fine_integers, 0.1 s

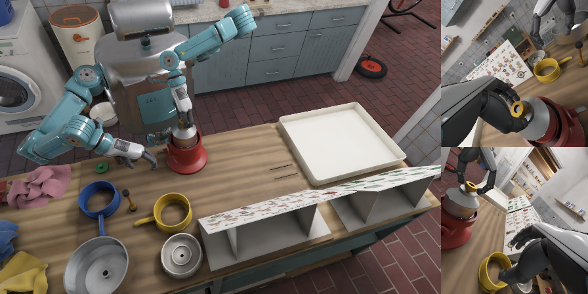R 497 -201 1055, 10 14 -99, 57 81 17, 58, tips 15 11 124, 24 83 125, 6 84 126. L 382 8 1059, 0 0 -100, -100 -1 0, 37, tips 15 -20 125, 24 -73 126, 7 -73 125. Base. Camera 1018 -246 1767, -51 35 -79, 52 85 4
49720,-20117,105454,9294,29373,2494,5784,1490,1053,12446,2403,8304,12545,627,8371,12563,38203,832,105881,22331,-22042,-41,3713,1506,-2048,12453,2361,-7253,12552,657,-7268,12541,0,0,0

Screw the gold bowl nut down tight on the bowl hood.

49719,-20120,105457,9291,29370,2509,5850,1500,1027,12445,2401,8324,12546,623,8390,12566,38194,729,105881,27134,-15746,-24,3579,1489,-2063,12453,2354,-7241,12547,657,-7168,12541,-8,-6,0
